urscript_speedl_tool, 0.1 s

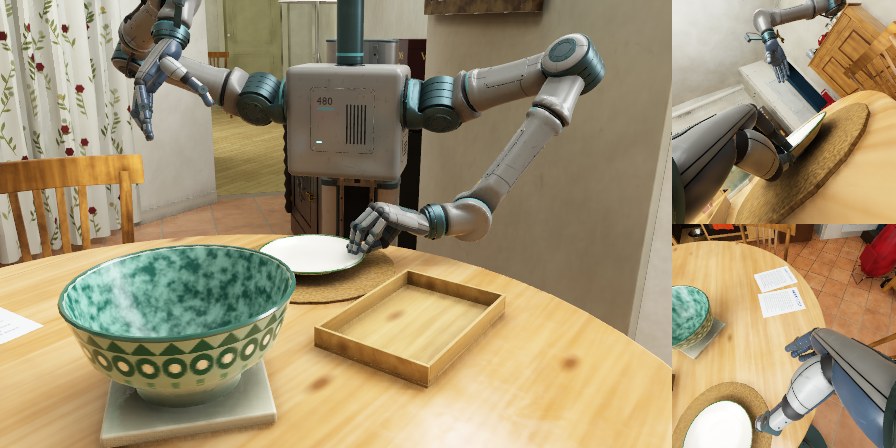R -269 141 1023, 52 80 -29, -84 42 -34, 93, tips 15 -10 122, 21 103 119, 4 105 123, -13 105 119, -28 101 98. L 34 375 1013, -72 66 -18, 66 75 9, 0, tips 15 -40 122, 21 -51 120, 4 -52 122, -12 -51 118, -28 -50 106. Camera 1146, 0 31 95, 100 0 0

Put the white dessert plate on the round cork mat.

speedl(in_tool([0.000, 0.000, 0.000, 0.00, 0.00, 0.00]), a=5) # right
rq_move(0) # right
set_thumb([0.000, 0.000, 0.000]) # right
set_index([0.000, 0.000, 0.000]) # right
set_middle([0.000, 0.000, 0.000]) # right
set_ring([0.000, 0.000, 0.000]) # right
set_little([0.000, 0.000, 0.000]) # right
speedl(in_tool([-0.001, -0.006, -0.006, 0.00, 0.00, 0.00]), a=5) # left
rq_move(255) # left
set_thumb([-0.020, 0.200, 0.140]) # left
set_index([0.011, -0.121, 0.070]) # left
set_middle([0.004, -0.051, 0.030]) # left
set_ring([0.000, 0.000, 0.000]) # left
set_little([0.000, 0.000, 0.000]) # left
